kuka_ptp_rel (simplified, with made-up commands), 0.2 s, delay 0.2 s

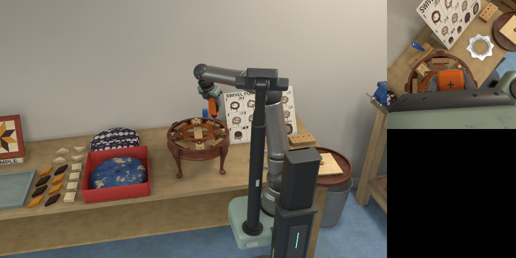R joints -18 10 20 87 -29 82 89, 481 193 361, 29 -32 -90, -74 -67 1, 42. Torso joints 408. Base. Camera -1094 515 1224, 84 -11 -53, -16 -99 -5

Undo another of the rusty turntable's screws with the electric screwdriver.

GRIP(31.8)
